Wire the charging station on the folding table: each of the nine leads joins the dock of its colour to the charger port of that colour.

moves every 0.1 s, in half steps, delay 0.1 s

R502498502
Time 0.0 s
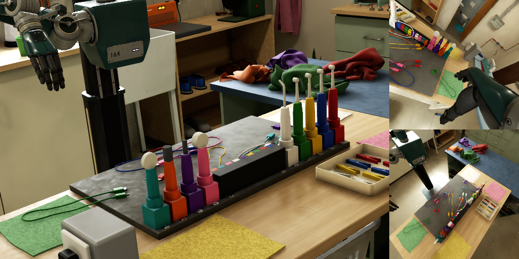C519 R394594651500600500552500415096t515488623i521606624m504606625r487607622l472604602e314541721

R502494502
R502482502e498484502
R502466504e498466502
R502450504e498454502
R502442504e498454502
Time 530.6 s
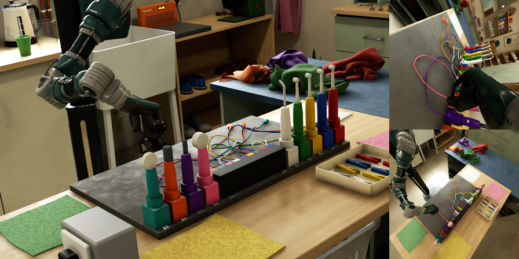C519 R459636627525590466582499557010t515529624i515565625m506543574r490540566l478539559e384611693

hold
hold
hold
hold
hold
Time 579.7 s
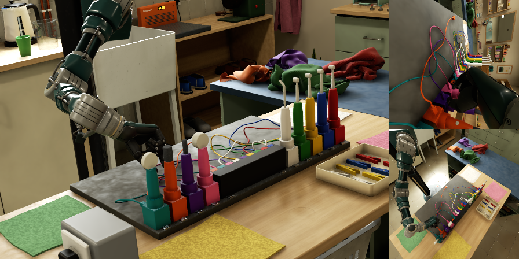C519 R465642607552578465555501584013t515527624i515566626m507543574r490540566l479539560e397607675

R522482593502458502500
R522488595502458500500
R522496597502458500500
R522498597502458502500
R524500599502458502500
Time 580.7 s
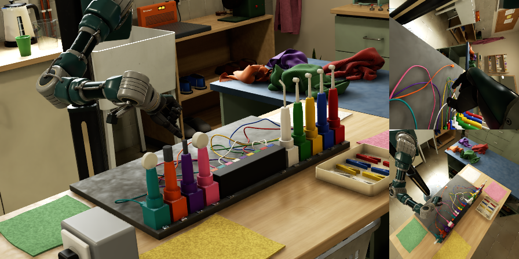C519 R475639656559580507487501599013t515527624i515567626m507543574r490540566l479539560e391606678

R526506597500458502500
R526512595500458502500e525498483
R526518593502460502500e523478469
R526522593502460500500e530476463
R524524593500458500500
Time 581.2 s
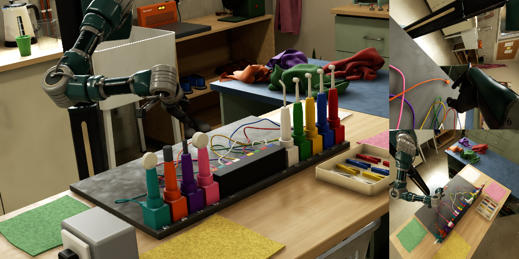C519 R481642680551582527453500588013t515527624i515567626m507543574r490540566l479539560e395605675

R524524593500458500500
R524526591500462500500
R522528583500464502500
R517532565500472502500
R510536538500482500500
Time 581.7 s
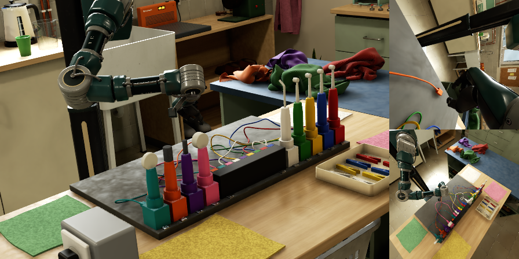C519 R487649703539582542426500568013t515527624i515567626m507543574r490540566l479539560e407605669

R503532518
R500516508
hold
hold
hold
hold
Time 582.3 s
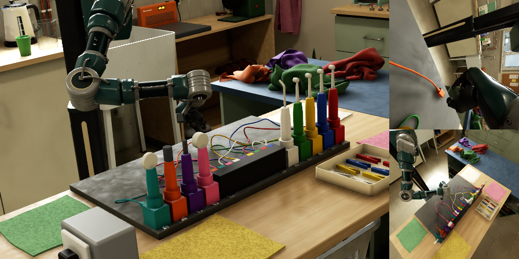C519 R488654706537582544423500564013t515527624i515567626m507543574r490540566l479539560e411607669

hold
R498500500
R496500500
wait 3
R500522500502500504500
R502544498504498506500
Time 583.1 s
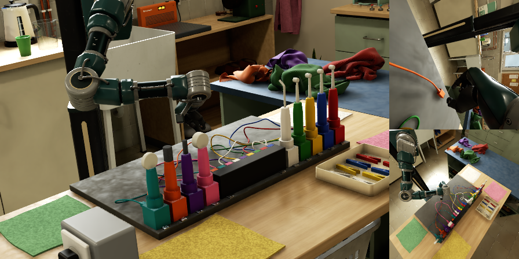C519 R487654706537582544423500564013t515527624i515567626m507543574r490540566l479539560e411607669

R502552498
R500540500
R498524502
hold
hold
